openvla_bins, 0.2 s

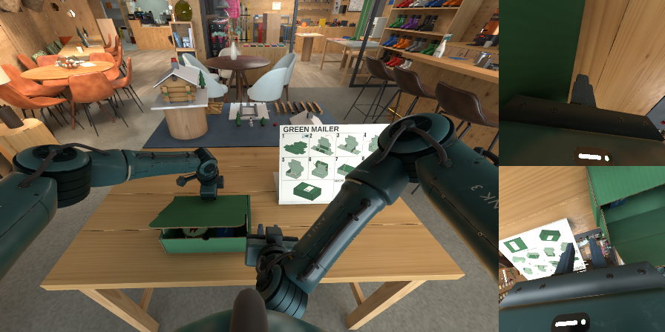R 48 164 493, 1 -13 99, -100 -7 0, 28. L -131 111 716, 0 60 80, -1 -80 60, 0. Base. Head 0 39. Camera 589, 0 -78 -63

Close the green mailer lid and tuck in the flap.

148 130 124 110 128 125 139 128 131 132 128 128 128 0 128 128 128 128 128
